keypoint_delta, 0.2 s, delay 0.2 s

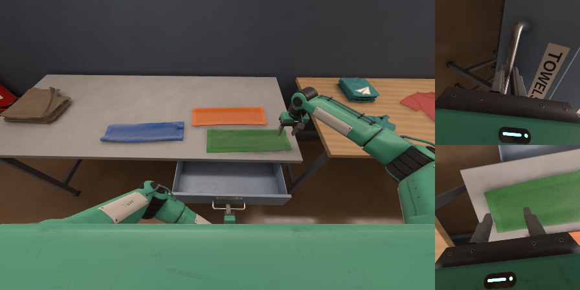R 338 619 514, 0 100 -1, -100 0 -1, 58. L 52 855 218, 0 50 87, 1 -87 50, 12. Base. Head 0 54. Camera 1538, 0 81 58, 100 0 0

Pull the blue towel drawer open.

R500500500500500500500500500 L501500493499511494499492505 B500500500
